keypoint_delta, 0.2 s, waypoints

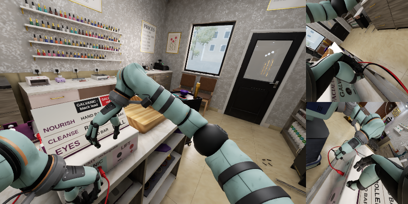R -116 245 282, 4 100 2, -77 4 -64, 39, tips 12 14 105, 20 65 105, 5 65 105. L -127 337 174, 0 100 1, -76 0 -65, 6, tips 14 -30 104, 20 -48 105, 6 -49 105. Base. Camera 1281, 4 36 93, 99 -10 0

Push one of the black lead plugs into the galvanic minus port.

R486513511494499500501499506t500500500i499499500m500500500 L493506505503499505493499500t503476489i498511495m498512494 B500500500
